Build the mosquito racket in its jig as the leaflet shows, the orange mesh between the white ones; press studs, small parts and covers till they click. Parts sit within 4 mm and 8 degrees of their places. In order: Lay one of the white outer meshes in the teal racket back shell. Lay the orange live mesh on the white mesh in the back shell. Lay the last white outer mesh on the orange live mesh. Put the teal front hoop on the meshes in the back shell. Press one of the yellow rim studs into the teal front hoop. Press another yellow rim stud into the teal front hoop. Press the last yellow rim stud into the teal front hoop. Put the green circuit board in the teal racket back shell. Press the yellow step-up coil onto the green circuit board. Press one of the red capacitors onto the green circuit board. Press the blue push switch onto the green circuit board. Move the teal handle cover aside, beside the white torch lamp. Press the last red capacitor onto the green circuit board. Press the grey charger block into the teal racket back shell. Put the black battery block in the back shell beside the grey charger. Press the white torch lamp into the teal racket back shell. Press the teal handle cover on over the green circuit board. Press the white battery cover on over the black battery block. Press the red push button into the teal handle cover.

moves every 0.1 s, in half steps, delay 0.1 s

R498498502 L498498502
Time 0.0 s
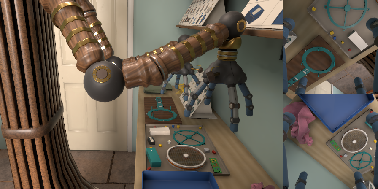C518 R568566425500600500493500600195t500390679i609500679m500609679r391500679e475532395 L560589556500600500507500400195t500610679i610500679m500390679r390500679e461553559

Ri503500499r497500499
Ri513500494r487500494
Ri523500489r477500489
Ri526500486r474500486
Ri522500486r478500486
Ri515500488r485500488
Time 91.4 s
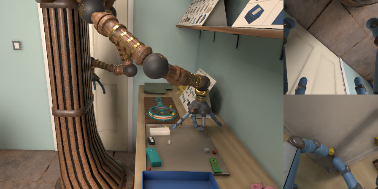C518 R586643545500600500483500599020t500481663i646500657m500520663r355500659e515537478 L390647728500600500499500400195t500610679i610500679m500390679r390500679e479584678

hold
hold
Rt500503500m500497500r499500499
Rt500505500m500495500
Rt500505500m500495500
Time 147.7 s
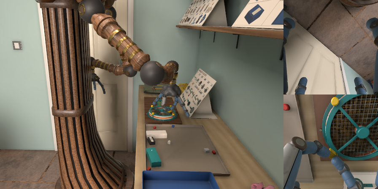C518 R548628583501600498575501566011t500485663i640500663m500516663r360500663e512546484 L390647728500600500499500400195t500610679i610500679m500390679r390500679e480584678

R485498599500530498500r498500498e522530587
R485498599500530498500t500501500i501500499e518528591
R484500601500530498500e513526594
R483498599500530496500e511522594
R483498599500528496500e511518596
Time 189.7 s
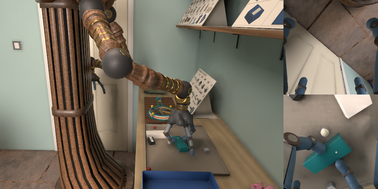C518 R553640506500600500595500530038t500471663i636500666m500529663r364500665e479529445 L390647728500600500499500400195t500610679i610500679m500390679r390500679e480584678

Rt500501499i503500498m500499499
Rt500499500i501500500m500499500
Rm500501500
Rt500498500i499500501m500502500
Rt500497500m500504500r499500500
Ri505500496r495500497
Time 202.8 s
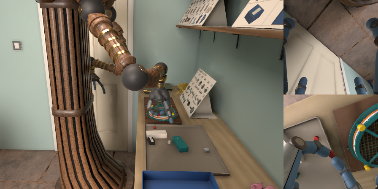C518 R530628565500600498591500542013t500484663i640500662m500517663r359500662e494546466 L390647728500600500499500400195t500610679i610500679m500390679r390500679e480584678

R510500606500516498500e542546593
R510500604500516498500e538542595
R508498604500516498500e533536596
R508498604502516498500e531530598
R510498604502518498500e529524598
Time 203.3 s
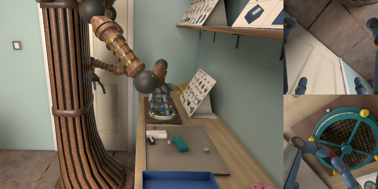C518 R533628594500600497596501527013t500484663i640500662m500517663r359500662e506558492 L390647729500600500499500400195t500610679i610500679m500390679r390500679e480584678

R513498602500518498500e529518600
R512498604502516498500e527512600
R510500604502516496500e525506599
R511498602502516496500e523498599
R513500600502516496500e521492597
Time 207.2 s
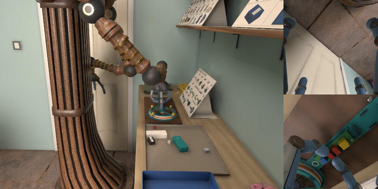C518 R538639643500600497600500498019t500481663i640500662m500519662r359500662e515563543 L390647729500600500499500400195t500610679i610500679m500390679r390500679e480584678

R498488498i504500497m500501500r497500497
R498472498i505500496r496500497
R504456482r497500497
R511448457500498500500i502500498r498500498e514488461
R518458428t500498500m500502500e509492439
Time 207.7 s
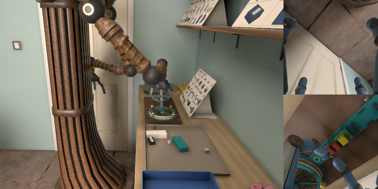C518 R539634641500600498600500498023t500479662i644500659m500521663r354500658e516562541 L390647729500600500499500400195t500610679i610500679m500390679r390500679e480584678

R525478406500496500500r495500496e497498423
R530492397r495500496e487502416
R530498395500498502500e485500416
R530500395500496502500e483496418
R530500393498496502500e481492419
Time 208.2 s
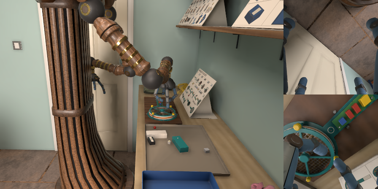C518 R546628617501600499600499501026t500477663i645500658m500523663r355500658e514562519 L390647728500600500499500400195t500610679i610500679m500390679r390500679e479584678

R530500393498498502500e481490423
R530500395498498502500e478488425
R530500395498496500500e478486427
R528500395500496500500e476484429
R528498395e476482431
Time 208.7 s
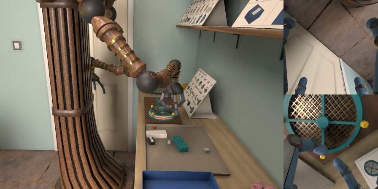C518 R555628589501600499600499505026t500477663i645500658m500523663r354500658e507560497 L390647729500600500499500400195t500610679i610500679m500390679r390500679e479584678

R530498395500498502500e477478437
R530498395498496502500e477478441
R530500395e476476443
R530500395500498500500e476476445
R530498397500496500500e476476449
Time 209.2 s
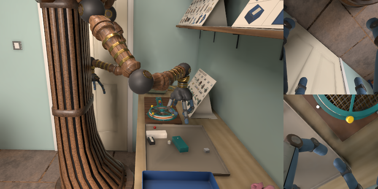C518 R563628560500600499600500508026t500477663i646500658m500523663r354500658e499554479 L390647728500600500499500400195t500610679i610500679m500390679r390500679e479584678

R530498397e477476453
R530498397500498500500e479474457
R530498397500498500500e478474459
R528498396500498500500e482476464
R530498397500496500500e484476468
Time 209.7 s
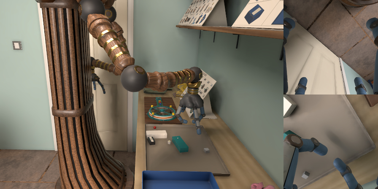C518 R572628531500600500599500511026t500477663i646500658m500523663r354500658e492547465 L390647728500600500499500400195t500610679i610500679m500390679r390500679e479584678

R530496397e487476472
R530498399500498500500e491476475
R528500398500498500500e493476477
R527510404500496498500e496484485
R524526416e501492494
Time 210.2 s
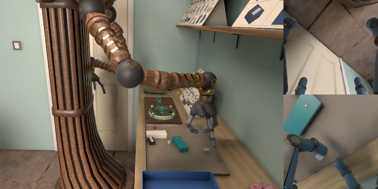C518 R581629503499600501599501514026t500477663i646500658m500523663r354500658e489541457 L390647728500600500499500400195t500610679i610500679m500390679r390500679e479584678

R517538442
R507540475
R498532496498498500500
hold
R498500504498500498500
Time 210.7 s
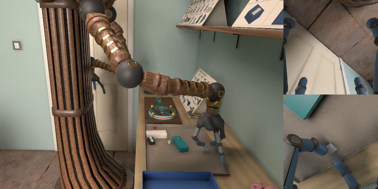C518 R585638490499600501599501516026t500477663i646500658m500523663r354500658e489542458 L390647728500600500499500400195t500610679i610500679m500390679r390500679e479584678

hold
hold
hold
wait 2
R498498504
hold
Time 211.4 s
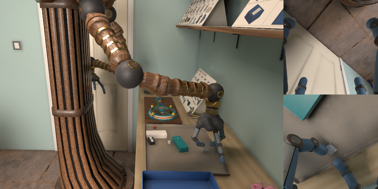C518 R585638490500600500599500516026t500477663i646500658m500523663r354500658e489542458 L390647728500600500499500400195t500610679i610500679m500390679r390500679e479584678

hold
hold
R500510500500502500500
R500524500
R500524502500502500500
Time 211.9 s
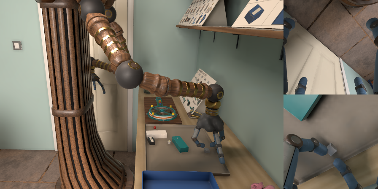C518 R585640490500600500599500515026t500477663i646500658m500523663r354500658e489542459 L390647728500600500499500400195t500610679i610500679m500390679r390500679e479584678

R500518502
R498508500
hold
hold
Rt500502500m500498500
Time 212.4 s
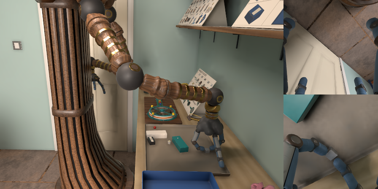C518 R585644490500600500599500514026t500477663i646500658m500523663r354500658e489544460 L390647728500600500499500400195t500610679i610500679m500390679r390500679e479584678

Rt500505500m500495500
hold
Rt500505500m500495500
Rt500505500m500495500
Rt500499500m500499500
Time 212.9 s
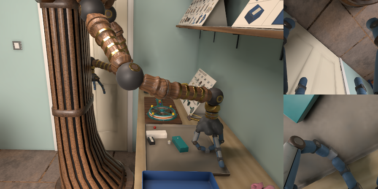C518 R585644490500600500599500514017t500482663i646500658m500518663r354500658e489544460 L390647728500600500499500400195t500610679i610500679m500390679r390500679e479584678

Rt500501498i497500503m500496497r502500502
Rt500502497i495500505m500496496r505500505
Rt500503498i493500506m500496497r508500506
Ri492500506r507500506
Ri493500505r508500506
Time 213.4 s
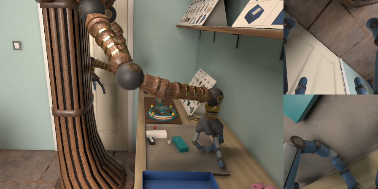C518 R585644490500600500599500514015t500482662i640500663m500517662r360500663e489544460 L390647728500600500499500400195t500610679i610500679m500390679r390500679e479584678

R498494502i492500506r508500506
R498490502i492500505r504500503
R500484500i493500505r503500502
R500480500
R498474502i497500502
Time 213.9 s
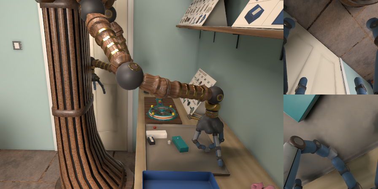C518 R585641490500600500599500514015t500482662i629500670m500517662r368500668e489544460 L390647728500600500499500400195t500610679i610500679m500390679r390500679e479584678

R498472502i498500501r502500501e501484490
R498480502
Rr502500501
Rr503500502
hold
R498494500
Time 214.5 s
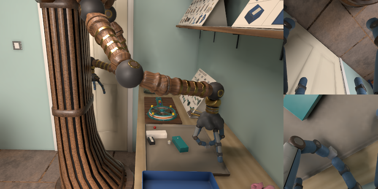C518 R585637490500600500599500514015t500482662i627500672m500517662r371500670e489541458 L390647728500600500499500400195t500610679i610500679m500390679r390500679e479584678

R498470502
R495444509500498500500i501500499m500497499r500500499
R490436537500492500500i502500499r499500499
R482444566500486500500i502500498r498500498e511482495
R478466588500482500500t500502499i502500498r497500498e517492506
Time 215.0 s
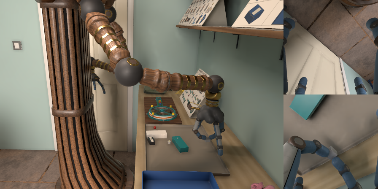C518 R584628493500600500599500517015t500483662i627500671m500518663r373500671e488539456 L390647728500600500499500400195t500610679i610500679m500390679r390500679e479584678

R475486598500478502500i502500499e522504517
R472498602500478502500m500497497r498500499e526510523
R474498602500478500500i502500499e529508525
R474500602502478500500e531508528
R474500602502478502500
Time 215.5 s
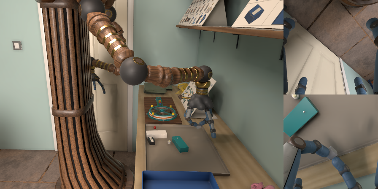C518 R578623519501600499593500536015t500483663i630500669m500518663r369500669e494539459 L390647728500600500499500400195t500610679i610500679m500390679r390500679e480584678

R474498602500478500500
R472498602502478500500
R472498602502478500500e540506541
R475498600500478500500e545502545
R475498600500478500500e544506551
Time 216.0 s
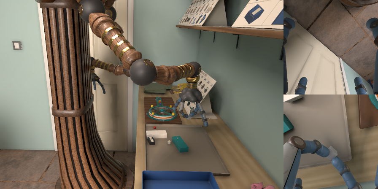C518 R571623547500600500584500555015t500483663i631500669m500518663r369500669e503541469 L390647728500600500499500400195t500610679i610500679m500390679r390500679e480584678

R475500600502478500500e542508555
R475500600502478500500e542506557
R473498600502480500500e541506561
R473498600502480500500
R474498602502478500500
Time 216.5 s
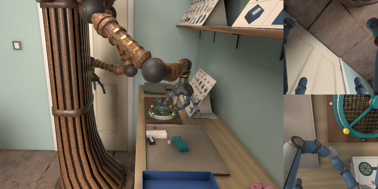C518 R564623575500600500571500571015t500483663i631500669m500518663r369500669e515543484 L390647728500600500499500400195t500610679i610500679m500390679r390500679e480584678

R474498602500478500500
R473498600500478498500e540498575
R473498598502478498500e538494577
R475498598502478500500
R475498600502478500500
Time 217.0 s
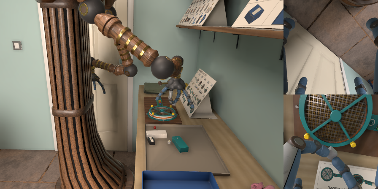C518 R558623603500600499554501584015t500483663i631500669m500518663r369500669e526543505 L390647729500600500499500400195t500610679i610500679m500390679r390500679e480584678

R473500600502478498500
R473498598502478498500e524492587
R475498598502478498500e522486591
R475496598502478498500e515488594
R473498598502480500500e509490596
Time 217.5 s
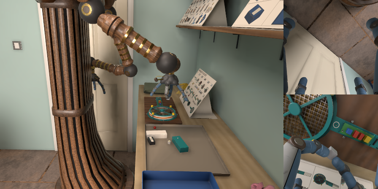C518 R551623631500600500535501594015t500483663i631500669m500518663r369500669e532541529 L390647729500600500499500400195t500610679i610500679m500390679r390500679e480584678

R473498598502480500500e505488597
R475496598502478498500e501486597
R475498598502478498500e497484598
R473498598502478498500e491484600
R473502598502478498500e483484601
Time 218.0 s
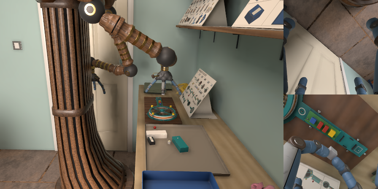C518 R544623659499600499516501599015t500483663i631500669m500518663r369500669e533538557 L390647729500600500499500400195t500610679i610500679m500390679r390500679e480584678

R475512594502480498500e475486598
R482536572502484498500e469500581
R487556547504490498500e469514559
R494556519504496498500
R498542502
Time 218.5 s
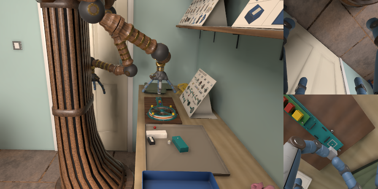C518 R538631681499600499499501600015t500483663i631500669m500518663r369500669e526536581 L390648729500600500499500400195t500610679i610500679m500390679r390500679e480584678

R500520496502500498500
R498506496
hold
hold
hold
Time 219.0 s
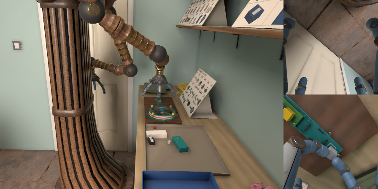C518 R538637682500600500498500600015t500483663i631500669m500518663r369500669e524538582 L390647729500600500499500400195t500610679i610500679m500390679r390500679e480584678

hold
R498498496
R499498494
hold
hold
hold
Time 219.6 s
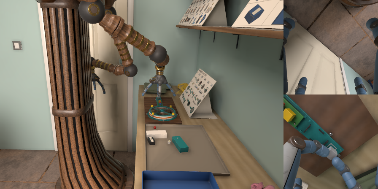C518 R538637681500600500498500600015t500483663i631500669m500518663r369500669e525539581 L390647729500600500499500400195t500610679i610500679m500390679r390500679e480584678

R498502498
R498508498
R498510498
R496508498
R496504498m500497499r499500500
R498504498
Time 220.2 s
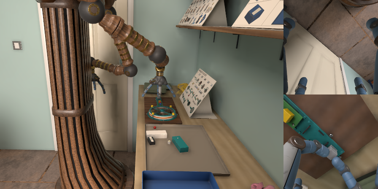C518 R538639681500600500498500600015t500483663i631500669m500518662r369500669e524539582 L390647729500600500499500400195t500610679i610500679m500390679r390500679e480584678

R498506498
R498506498
R498506498r499500499
hold
hold
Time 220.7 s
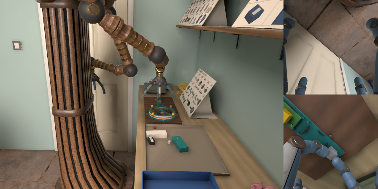C518 R538640681500600500498500600015t500483662i631500669m500518663r368500669e523540582 L390647729500600500499500400195t500610679i610500679m500390679r390500679e480584678

Rt500501500m500499500
Rt500500501m500499500r501500501
Rt500499500m500501500
Rt500498500m500502500
Rt500497500m500503500
Rt500496501m500504501
Rt500497500m500504501
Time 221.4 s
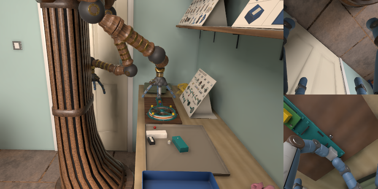C518 R538641681500600500498500600020t500480662i631500669m500520662r368500669e523540582 L390647729500600500499500400195t500610679i610500679m500390679r390500679e480584678

Rt500499500
R498488498i505500497m500501500r495500497
R498472498i510500493r491500493
R497454488500504500500t500499500i511500492r490500492
R493442469500510500500i509500493r491500492e527486461
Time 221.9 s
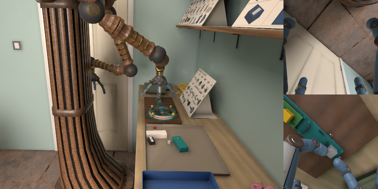C518 R538637681500600500499500600024t500479662i637500665m500523663r363500665e524540581 L390647729500600500499500400195t500610679i610500679m500390679r390500679e480584678

R492448443500518500500t500494500i506500495m500505500r494500494e531492437
R488468414498522502500r496500496e524510414
R485488398498524502500i502500498r497500498e515524403
R484498394498524502500t500498501e507526400
R484500394498524502500i501500499e499526401
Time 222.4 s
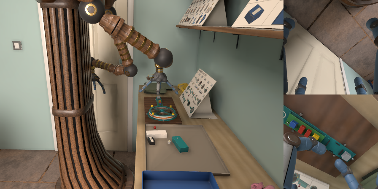C518 R536628661501600501517499598035t500473662i645500658m500527663r354500657e531541561 L390647728500600500499500400195t500610679i610500679m500390679r390500679e480584678

R484500395498524502500e493526401
R484502395498524502500e487526402
R484502393498524502500e483524401
R484502393498524502500e479520403
R486502394498524502500e473516404
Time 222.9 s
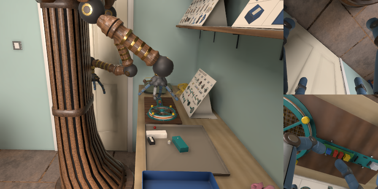C518 R532628633501600501539499592036t500472663i646500658m500527663r354500658e528548531 L390647729500600500499500400195t500610679i610500679m500390679r390500679e479584678

R484500395498524502500e467514404
R484500393498524502500e464512405
R484502394498524502500e461508405
R486502394498524502500e456504406
R486500396498526502500e452500408
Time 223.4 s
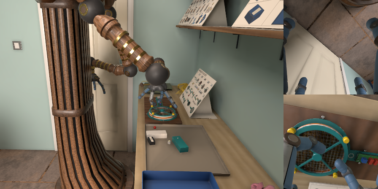C518 R529628605500600501559499581036t500472663i646500658m500527663r354500658e518552503 L390647729500600500499500400195t500610679i610500679m500390679r390500679e479585678

R484500395498526502500e448496410
R484500393498524500500
R486500394498524500500
R486500396498524502500
R486500396498524502500
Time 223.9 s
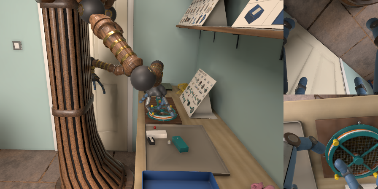C518 R525628577501600501576499564036t500472663i646500658m500527663r354500658e502550477 L390647728500600500499500400195t500610679i610500679m500390679r390500679e479584678

R486500396498524502500
R484500397498524502500e432470426
R483500397498524502500e430466430
R484500397500524502500e423466435
R485500398500524500500
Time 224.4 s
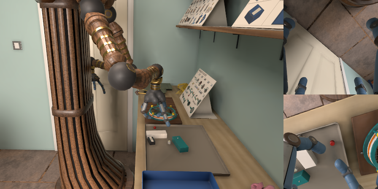C518 R521628548500600500589500545036t500472663i646500658m500527663r354500658e482543455 L390647728500600500499500400195t500610679i610500679m500390679r390500679e480584678

R485500398498524500500
R485500398498524502500
R485500400500524502500
R487508406500524500500
R487524418498522500500
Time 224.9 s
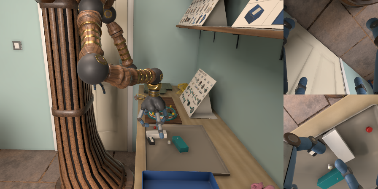C518 R518629520500600501597500523036t500472663i646500658m500527663r354500658e458534441 L390647728500600500499500400195t500610679i610500679m500390679r390500679e480584678

R491534441498516500500
R495538473500508500500
R498528496500504500500
R500512502
hold
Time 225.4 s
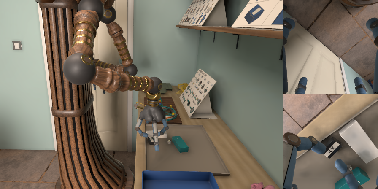C518 R517637510500600501599500513036t500472663i646500658m500527663r354500658e447534439 L390647728500600500499500400195t500610679i610500679m500390679r390500679e480584678

hold
hold
hold
R498498504
hold
hold
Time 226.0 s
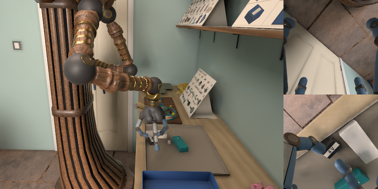C518 R516637510500600500599500513036t500472663i646500658m500527663r354500658e447534439 L390647728500600500499500400195t500610679i610500679m500390679r390500679e480584678

hold
R500512502
R500526502
R498526502
R498518500
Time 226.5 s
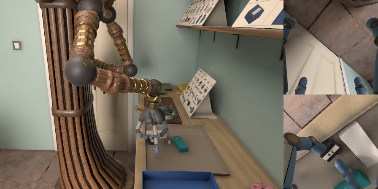C518 R517641510500600500599500513036t500472663i646500658m500527663r354500658e448535440 L390647728500600500499500400195t500610679i610500679m500390679r390500679e480584678

hold
hold
Rt500503500m500497500
Rt500506500m500495500
hold
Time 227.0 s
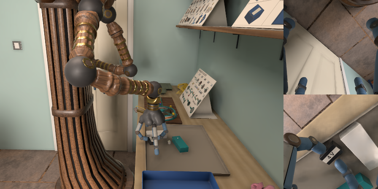C518 R517643510500600500599500513033t500473663i646500658m500526663r354500658e447536441 L390647728500600500499500400195t500610679i610500679m500390679r390500679e480584678

R498500502t500505500m500495500
Rt500505500m500495500
Rt500501499m500498499
Rt500502498i495500505m501496497r503500503
Rt500502497i492500506r507500506
Rt500504498i492500506m500495497r508500507
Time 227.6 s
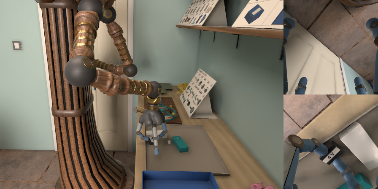C518 R517643510500600500599500513025t500478663i644500659m500522663r355500659e447536441 L390647728500600500499500400195t500610679i610500679m500390679r390500679e480584678

Ri492500506r507500506
Ri492500505r505500504
hold
R500498500i492500505
R500496500
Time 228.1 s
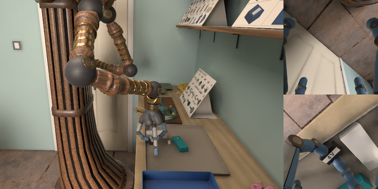C518 R517643510500600500599500513024t500478663i631500668m500523663r364500666e447537441 L390647728500600500499500400195t500610679i610500679m500390679r390500679e480584678

R498492502
R498486502
R498480500
R498474502
R498470502
